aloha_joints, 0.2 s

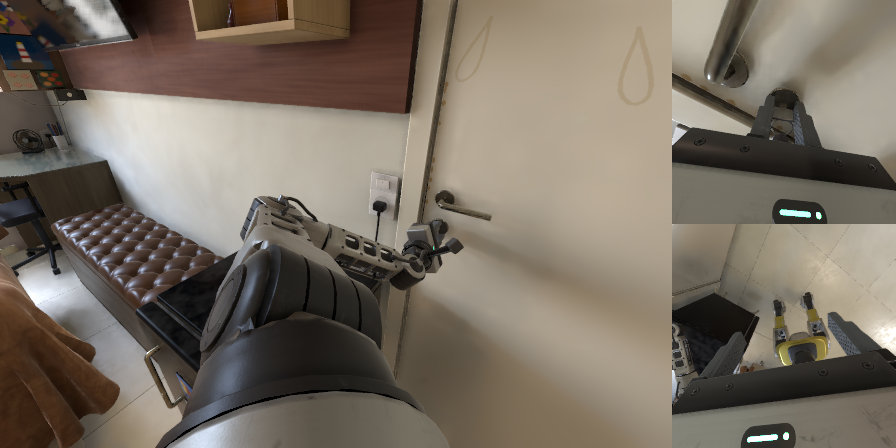R joints 145 6 -101 74 143 -102 68, 341 20 1302, 0 0 -100, 0 -100 0, 110. L joints -36 75 8 94 -40 -52 -122, 423 668 983, 71 71 0, 27 -27 -92, 26. Torso joints 441. Camera 56 90 1342, 15 87 -47, 99 -17 0
[-0.622, 1.302, 0.132, 1.635, -0.690, -0.915, -2.132, 0.24, 2.524, 0.105, -1.756, 1.284, 2.500, -1.779, 1.188, 1.00, 0.441]

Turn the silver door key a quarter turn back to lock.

[-0.571, 1.175, 0.215, 1.639, -0.720, -0.823, -1.891, 0.00, 2.523, 0.105, -1.756, 1.285, 2.500, -1.779, 1.189, 1.00, 0.441]
